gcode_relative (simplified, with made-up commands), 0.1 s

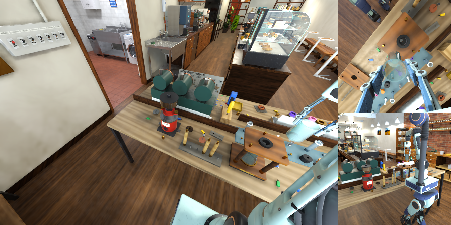R 485 -210 382, 1 0 -100, 56 83 0, 57. Base. Head 25 44. Camera -6 170 724, 65 30 -69, 42 -91 0

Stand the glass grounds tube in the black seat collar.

G91 G1 X0.0 Y0.0 Z0.0 A0.0 B0.0 C0.0 S45.6
M100 (base) -0.1 2.0 0.0
